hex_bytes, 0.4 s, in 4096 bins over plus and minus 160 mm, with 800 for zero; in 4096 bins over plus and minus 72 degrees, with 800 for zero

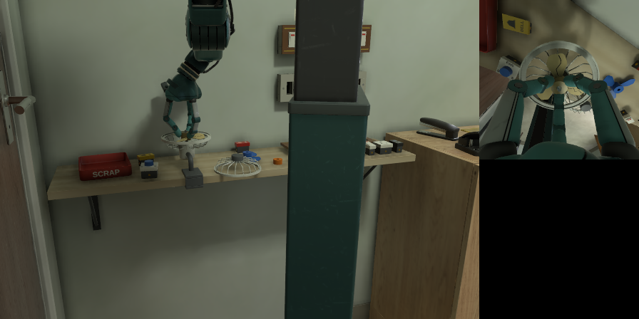R -156 262 1168, 0 100 0, 97 0 23, 20, tips 0 -18 152, 15 9 152, -17 10 153. Base. Camera 365, 0 28 96, 100 1 0

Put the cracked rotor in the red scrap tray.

8116ED649800804816F6F8008117F77F07FB7F18137F67F0800800800
